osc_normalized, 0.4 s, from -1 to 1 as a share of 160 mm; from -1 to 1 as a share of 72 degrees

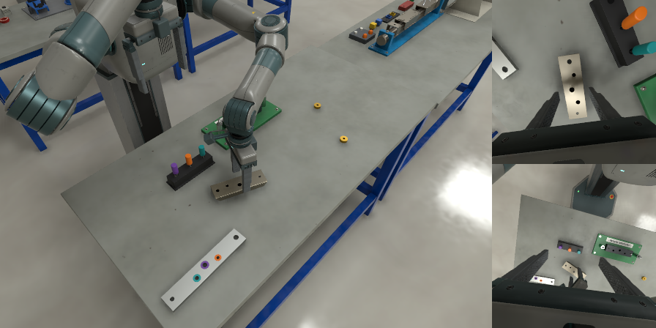R 402 -185 347, 0 0 -100, 0 100 0, 128. L 626 -143 45, 0 0 -100, -88 48 0, 74. Base. Camera 1040 -630 843, -41 51 -75, 78 63 0

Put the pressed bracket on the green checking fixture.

[0.000, -0.001, 0.000, 0.000, 0.000, 0.000, -1.00, -0.014, -0.016, -0.132, 0.000, 0.000, 0.000, -0.15, 0.000, 0.000, 0.000]
